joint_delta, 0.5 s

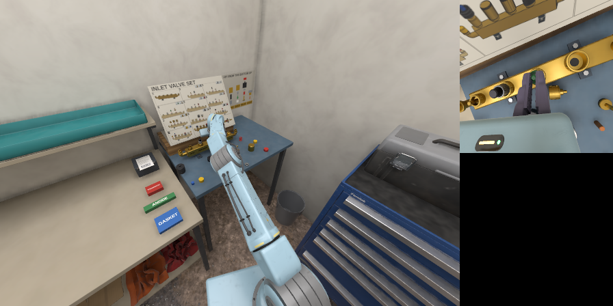R joints -16 70 -42 34 41 55 140, 891 94 932, 63 13 -77, 20 -98 0, 7. Torso joints 461. Head -13 38. Camera 24 165 1461, 76 -18 -62, -23 -97 0

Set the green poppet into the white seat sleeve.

R498501506513506487493493 E500499
